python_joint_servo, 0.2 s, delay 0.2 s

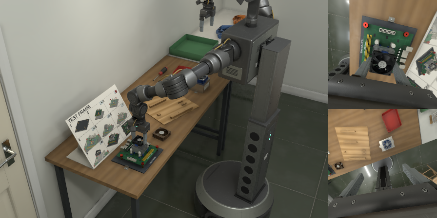R joints 154 11 -121 121 -42 45 -158, 376 -90 489, 0 0 -100, 0 -100 0, 110. L joints 83 89 -111 90 -62 0 8, 309 666 109, 0 0 -100, 99 12 0, 59. Torso joints 855. Base. Camera -740 1876 1400, 49 -67 -56, -80 -59 1
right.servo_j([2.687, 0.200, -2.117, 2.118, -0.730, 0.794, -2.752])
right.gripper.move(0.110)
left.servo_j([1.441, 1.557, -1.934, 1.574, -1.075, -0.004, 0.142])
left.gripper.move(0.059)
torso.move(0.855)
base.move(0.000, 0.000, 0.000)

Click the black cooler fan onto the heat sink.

left.servo_j([1.412, 1.542, -1.952, 1.547, -1.029, 0.007, 0.153])
left.gripper.move(0.049)
